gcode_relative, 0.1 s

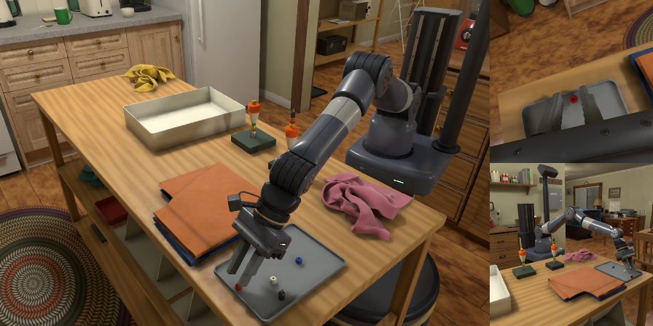R 826 -15 45, 53 -15 -83, -26 -97 0, 27. Base. Camera 1227 318 621, -67 -53 -52, -62 78 0

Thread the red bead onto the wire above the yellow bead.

G91 G1 X0.3 Y0.6 Z-5.9
